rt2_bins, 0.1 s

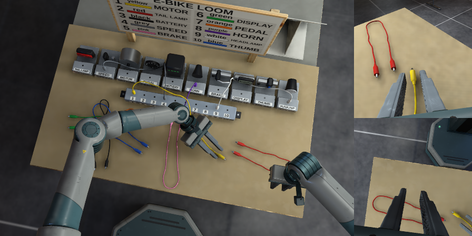R 447 -398 1033, -17 0 -99, 0 100 0, 28. L 550 -178 860, -37 -70 -62, -89 46 1, 29. Base. Camera 340 -67 2308, 22 5 -98, 19 -98 -1

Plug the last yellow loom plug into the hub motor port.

0 128 128 128 128 128 128 198 127 126 124 128 128 128 198 128 128 128
